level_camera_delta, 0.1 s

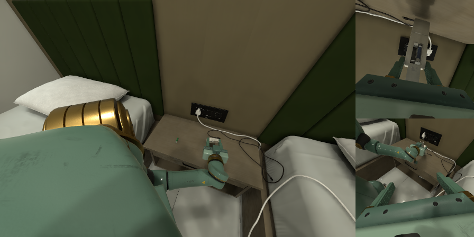R 255 392 -48, -23 52 83, 88 -26 41, 110. L 197 541 381, 20 21 96, -98 0 21, 52. Camera 681, 0 69 72, 100 0 0

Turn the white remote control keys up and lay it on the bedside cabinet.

R500500500 L498516494499500500495
